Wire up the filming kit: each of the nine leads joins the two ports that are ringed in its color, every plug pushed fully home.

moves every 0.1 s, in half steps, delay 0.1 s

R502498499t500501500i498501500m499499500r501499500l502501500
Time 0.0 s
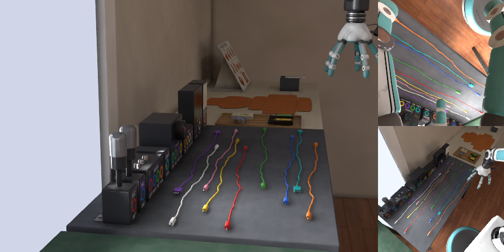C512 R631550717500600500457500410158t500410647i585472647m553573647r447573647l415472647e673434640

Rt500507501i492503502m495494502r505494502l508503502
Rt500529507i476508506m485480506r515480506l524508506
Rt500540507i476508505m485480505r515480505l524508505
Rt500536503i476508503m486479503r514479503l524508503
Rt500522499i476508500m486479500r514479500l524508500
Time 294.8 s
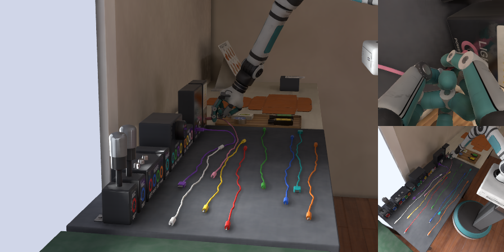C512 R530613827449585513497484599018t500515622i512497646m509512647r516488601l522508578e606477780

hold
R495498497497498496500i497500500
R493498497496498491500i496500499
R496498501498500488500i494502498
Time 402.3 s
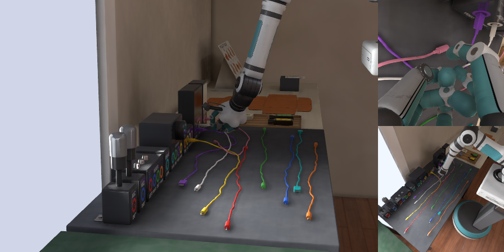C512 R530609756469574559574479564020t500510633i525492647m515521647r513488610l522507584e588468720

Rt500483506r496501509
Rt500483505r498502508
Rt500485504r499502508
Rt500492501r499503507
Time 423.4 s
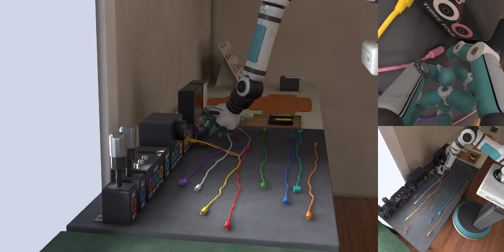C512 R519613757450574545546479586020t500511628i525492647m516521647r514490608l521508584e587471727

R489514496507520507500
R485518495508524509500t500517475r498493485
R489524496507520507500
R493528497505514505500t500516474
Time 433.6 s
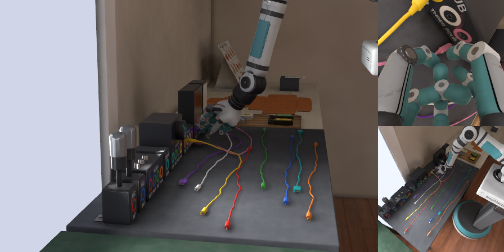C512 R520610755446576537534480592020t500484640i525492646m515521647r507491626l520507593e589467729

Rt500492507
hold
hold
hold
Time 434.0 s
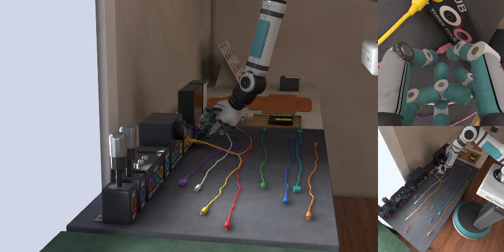C512 R520610755446576537534480592023t500476647i525492646m515521647r505493631l520507593e589467729

Rt500519498r505493488
Rt500528487r507490484
Rt500534474r506491485
Rt500532466r504494487
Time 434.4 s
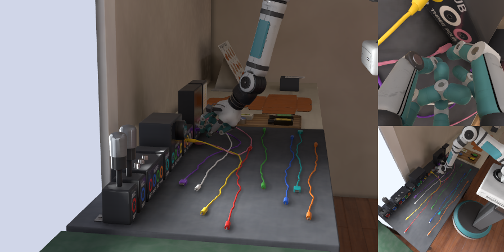C512 R520610755446576537534480592015t500496641i525492646m515521647r511488621l520507592e589467729

Rt500526470r501494488
Rt500523473r499494488
Rt500521468r499493487
Rt500519471r499493487
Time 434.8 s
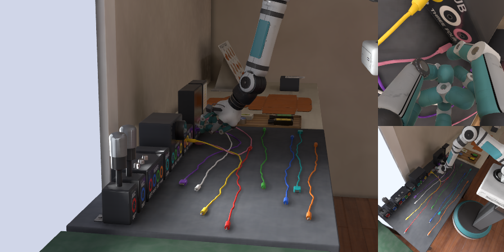C512 R520610755446576537534480592020t500510629i525492646m515521647r514489612l521508587e589467729

Rt500518474r499493486
Rt500518474r499493486
Rr499493486
Rt500518473r499492485
R500498502500502502500t500517472r499492485
R497506505503504504500t500517471
R491516506505506507500r499492485
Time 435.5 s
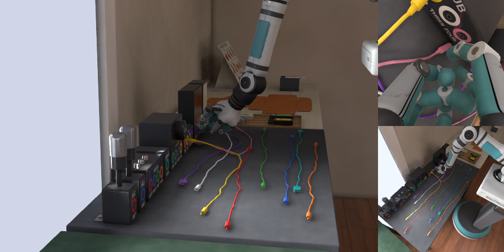C512 R520611755446575538536480591020t500511628i525492646m515521647r514491608l521508584e588468729

R485528507509510513500t500517474
R483534507511512514500t500517475
R487534507508510511500
R493530503505506505500t500517474
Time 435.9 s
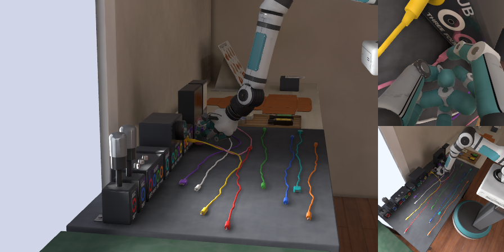C512 R516617756443568546543477587020t500511628i525492646m515521647r514491607l521508583e585476727

R498526502t500517473
R502522502t500516472
R513512502500496502500r498492486
R519502503500492502500t500516475
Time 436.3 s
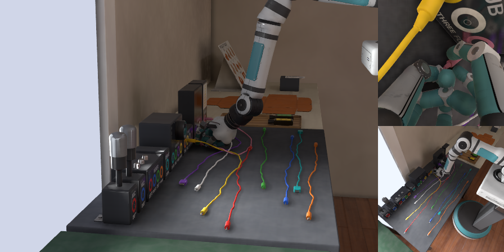C512 R516622757443567548545477586021t500512627i525492646m515521647r514490607l521508583e583483726

R523500504500492500500l498497515
R523500502500492500500l496494519
R525500501500492500500l496493519
R525500503500492500500t500516474l496491519
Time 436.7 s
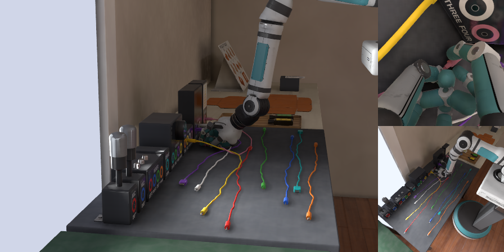C512 R520622757440566544539476589021t500512627i525492646m515521647r514490607l522508583e583482728

R523500504500492500500t500516473l497490519
R521498502498492500500
R515488501t500516475
R507476503l496493519
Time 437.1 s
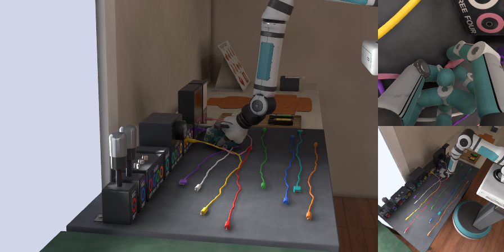C512 R524622757438567540535477591021t500511627i525492646m515521647r514489607l523507583e584480730

R501468504500502500500l496498515
R498466509499506496500l497499512
R495470515497510493500t500516473l497499510
R491472518492514491500
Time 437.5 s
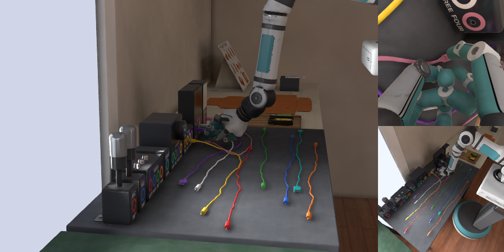C512 R524615758441569542538477590021t500512627i525492646m515521647r514490606l522508582e586473730

R489478518493514493500t500516473l498499511
R492484514495510495500t500516475
R498490509497506496500
hold
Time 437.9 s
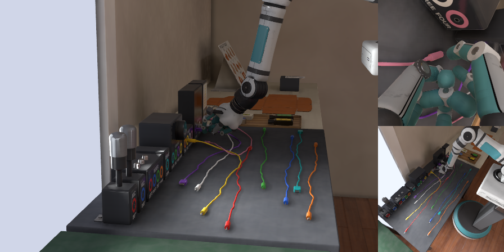C512 R522612761447573543543479588021t500512626i525492646m515521647r514490605l522508581e587470731

hold
Rt500516474
Rt500516473
R500502500500506502500
R498504498503514504500t500515476
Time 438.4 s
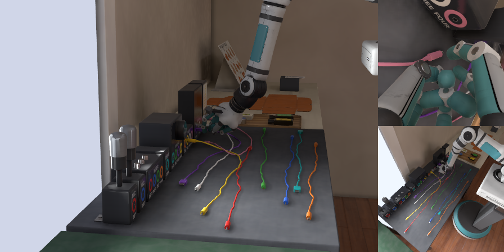C512 R522612761448573545545479587021t500512626i525492646m515521647r514490605l522508581e587470731

R496508499505522503500
R492512500505528505500
R491516498507532505500t500515475
R493518497507532505500t500515474
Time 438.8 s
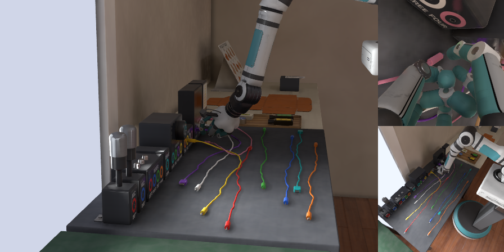C512 R520615761456569557562478575021t500513627i525492646m515521647r514490605l522508581e585477725

R496522499507526505500
R498526500505518503500
R500526502t500516476
R500524502
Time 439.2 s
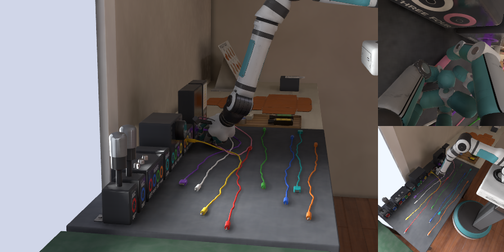C512 R519620761463566565572477565021t500512626i525492646m515521647r514490605l522508581e583484722

R500514502
Rt500515475
Rt500515474
R502502502
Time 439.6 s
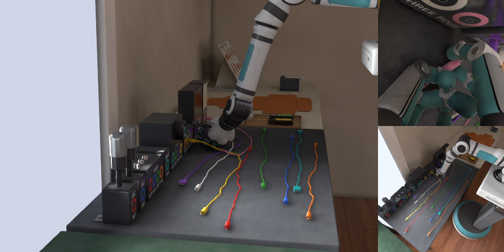C512 R519622761463566565572477565022t500513626i525492646m515521647r514490605l522508580e582487721

Ri490503500m494492500
Rt500515476
Rm494491499
Ri495502499m494489498
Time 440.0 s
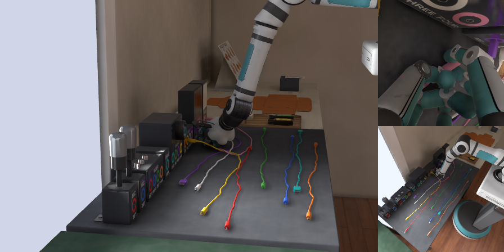C512 R519622761463566565572477565019t500513625i519494647m512518648r514490604l522508580e582487721

Rt500515475i494503498m494487496
Rt500515474i492504497m494485494
Rt500515474i490507496m493482491r498493489
Ri489509495m494483490
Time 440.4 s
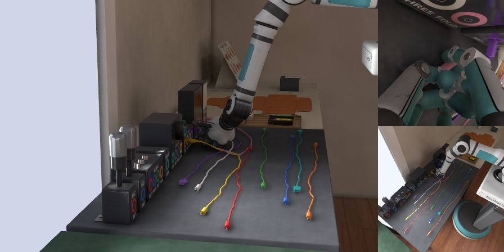C512 R519622761463566565573477565016t500513625i516493648m510515649r514490604l522508580e582487721

Rt500515476i489511494m496484491
Ri489512492m498486492
Ri490513491m501486493
Ri491514492m502486493
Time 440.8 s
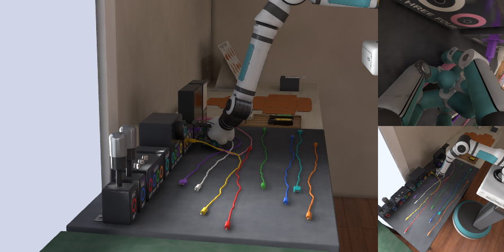C512 R519622761463566565573477565017t500513626i516494647m509515648r514490604l522508580e582487721

Rt500515474i491514491m503484492
Ri490515491m503483491
hold
R508498500
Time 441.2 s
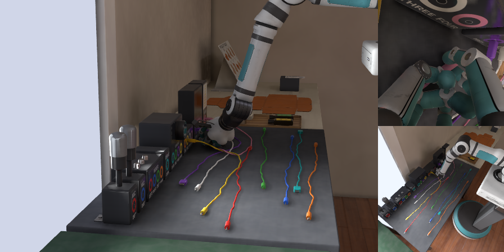C512 R519622761463566565572477565018t500513625i516495647m511516647r515489604l522508580e582487721

R516484497
R523466494
R535458489500498500500
R542458486500492500500
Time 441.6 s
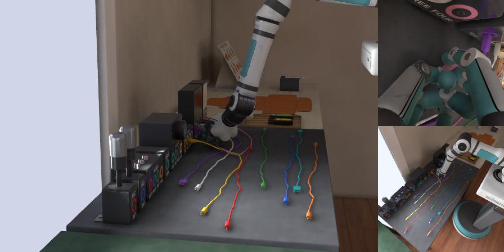C512 R522618760463566565572477565017t500513625i516494646m510516646r515490604l522508580e583483721

R544464487498482498500
R545470489498472498500
R539476493498466498500
R531482494498462498500
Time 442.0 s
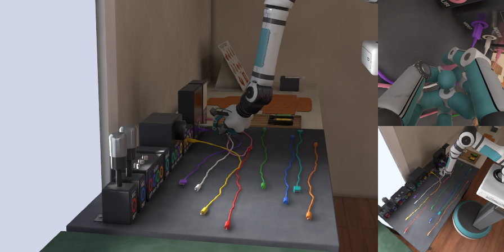C512 R531611756454567557561477576018t500513625i515494646m510516646r515489604l522508580e587471721

R522488498497462496500
R512490500497462496500
R500492502497462496500
R493494503497462496500
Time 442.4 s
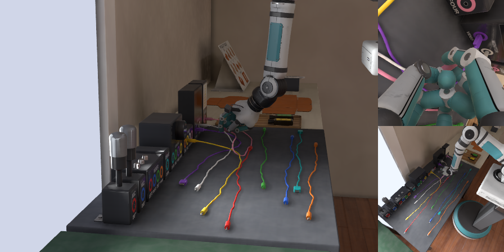C512 R534608755440570539533477592018t500513625i515494646m510516646r515489604l522508580e590464730

R481496506497462496500
R471498508498462498500
R465502509498464498500
R463508509497468496500
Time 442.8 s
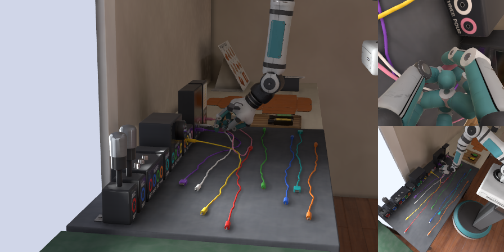C512 R528609756433572520506478597018t500514625i515494646m510516646r515489603l522508580e591464739

R459516512498478498500
R465520511500490500500
R482512503500496500500
R496502501
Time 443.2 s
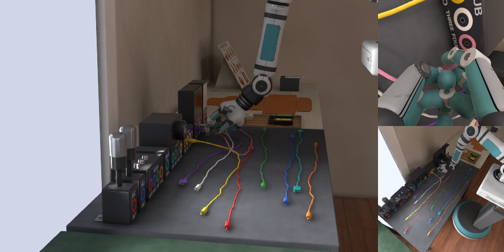C512 R521612757432573513496478598018t500514625i515494646m510516646r515489603l522508580e590468743

hold
hold
R488500502499500494500
R474504505498500490500
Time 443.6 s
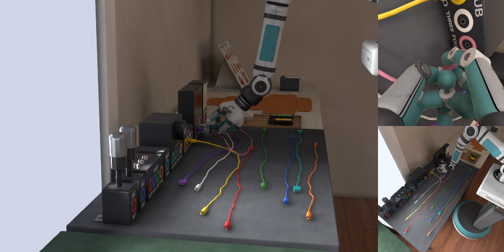C512 R520612757434574512495479598018t500514625i515494646m510516646r515489603l522508580e590469743

R468506504498500488500
R472506503498500488500
R480500504
R489498504
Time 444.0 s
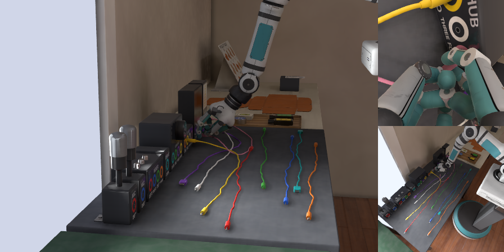C512 R513614758439579511493481598018t500514624i515494646m510516646r515489603l523508579e589470742

R494498503
R496498501
hold
R498496500
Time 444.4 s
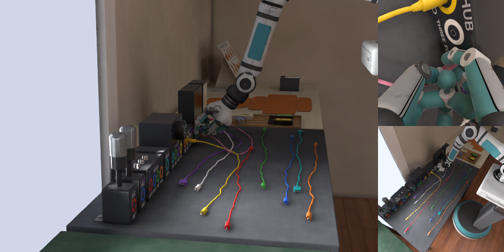C512 R512614758439579511493481598018t500514625i515494646m510516646r515489603l523508579e589470742

R498498502
R497500505
R496498503
R496494501
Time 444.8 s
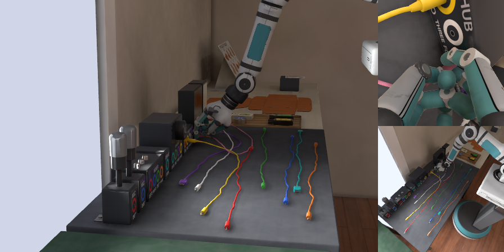C512 R512614759439579511493481598018t500514624i514494645m510516646r515489603l523508579e589471743

R494492501
R493492503
R492492501
R492494500
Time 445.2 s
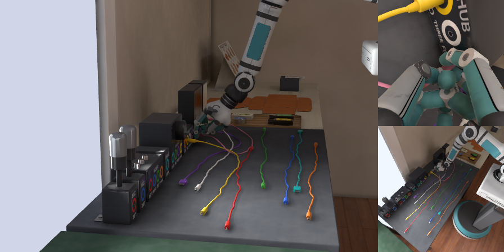C512 R511614759440579511493481598017t500514624i512493645m508515645r515489603l523508579e589471743

R492496501
hold
R496496501
R498496500
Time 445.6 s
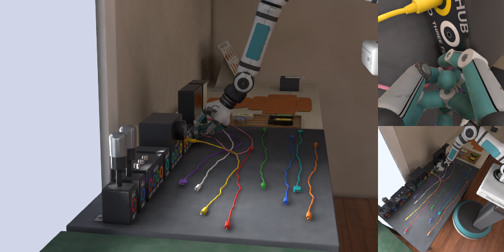C512 R511614759440579511493481598017t500514624i510494644m507515645r515489603l523508579e589471742

hold
R498496500
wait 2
R498496498
R497494496
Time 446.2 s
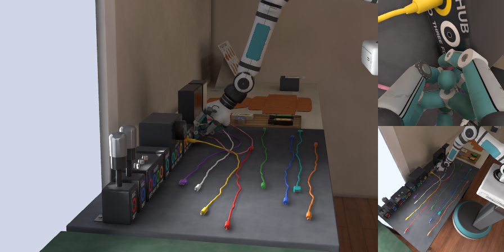C512 R511614759439579511494481598018t500514624i510494644m507516645r515489602l523508579e589471742

R497494496
hold
hold
hold
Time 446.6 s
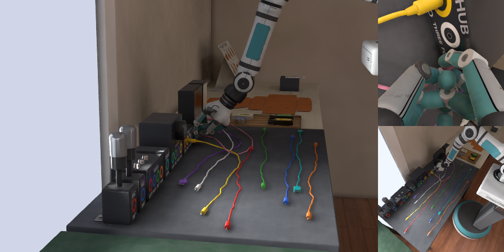C512 R511614758440579511494481598018t500514624i510494644m506516645r515489602l523508579e589471742

hold
hold
R504498499
R512498500
R518498499
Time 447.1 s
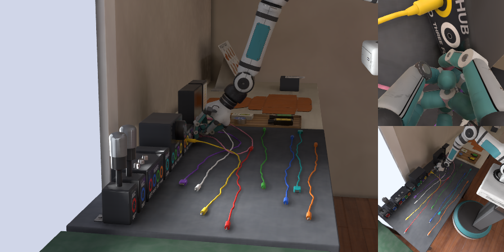C512 R511614758439579511494481598018t500515624i511494644m507516645r515489602l523508579e589471742

R524500497
R528502495
R529500494
R520498496
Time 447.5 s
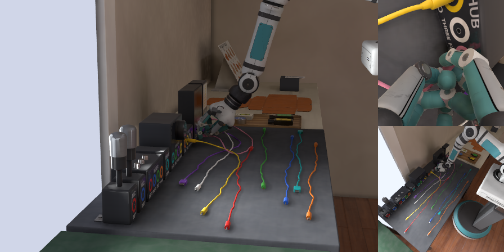C512 R516614757439579511493481598019t500515623i512494644m511516646r515489602l523508579e589469742

hold
hold
hold
R502498500500504500500
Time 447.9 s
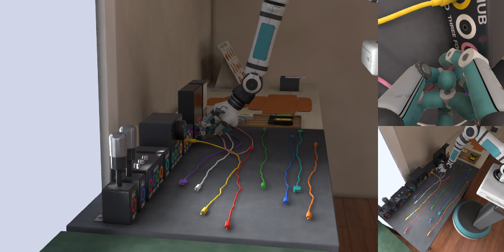C512 R517614757439579511493481598019t500515624i512494645m511516646r516489602l523508579e589469742

R504500499500510500500
R504500501500516500500
R506500501500520500500
R506500501500526500500
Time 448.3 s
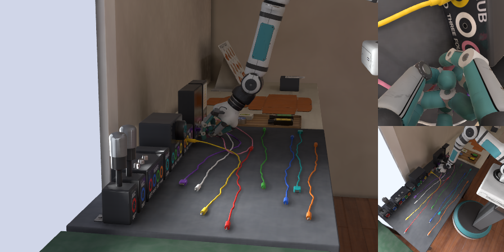C512 R518614757440579515500481598020t500515623i512494644m512516646r516488602l523508579e589469740

R506500501500532500500
R506500501500534500500
R507502503500534500500
R507502503500534500500
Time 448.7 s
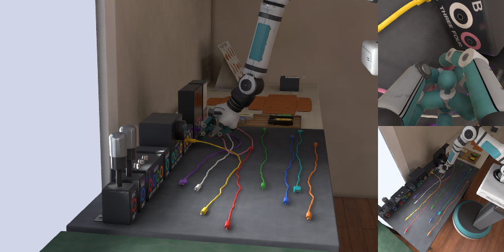C512 R519615757445579528522481596020t500515624i512493644m512516646r516489602l523508579e588470735

R507502503500534500500
R507502503500536500500
R505500503500534500500
R505502503500532500500
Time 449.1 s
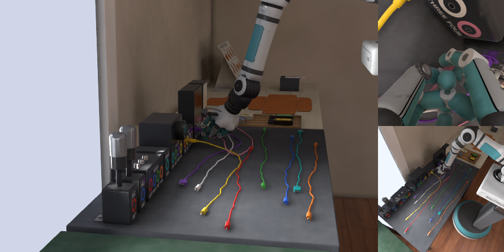C512 R520616758455579543548481586020t500515623i511494644m512516646r516488602l523508578e586472729

R505504503500530500500
R505510503500524500500
R504516501500516500500
R502520502500510500500
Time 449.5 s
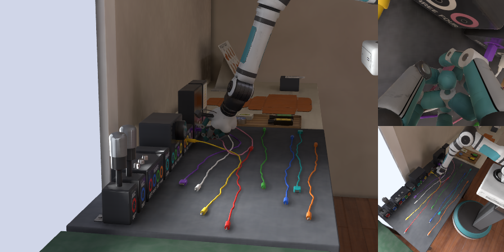C512 R521618759465579550564481575020t500515623i511494644m512516646r516488602l523508578e585476726

R502520502
R502510502500500500500
hold
hold
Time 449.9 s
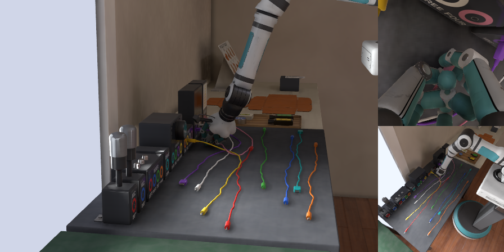C512 R521621759466579551566481573020t500515623i511494644m512516646r516488601l523508578e584478726

R502500502
Ri510497500m505506500
Rm506508499
Rt500513478i510497500m506508499
